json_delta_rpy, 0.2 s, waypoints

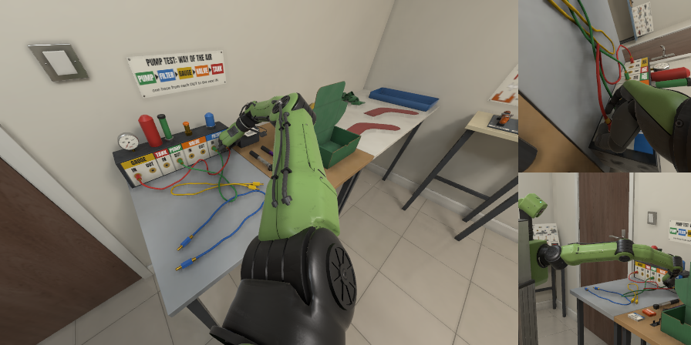R 467 -666 37, 46 -32 -82, 49 87 -6, 11, tips 17 29 107, 18 65 108, 7 44 74, -10 40 66. Base. Head -69 40. Camera 80 -80 470, 28 -71 -64, -93 -36 0

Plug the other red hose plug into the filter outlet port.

{"arm": {"position": {"x": 0.4, "y": 0.9, "z": 0.1}, "rotation": {"roll": 0.3, "pitch": -0.1, "yaw": -0.1}, "thumb": {"thumb_x": 0.1, "thumb_y": 0.0, "thumb_z": -0.3}, "index": {"index_x": -0.3, "index_y": -1.0, "index_z": 0.0}, "middle": {"middle_x": 0.0, "middle_y": -0.1, "middle_z": -0.5}, "ring": {"ring_x": 0.0, "ring_y": -0.1, "ring_z": -0.3}}, "base": {"forward": -0.1, "left": 0.0, "turn_left": 0.0}}
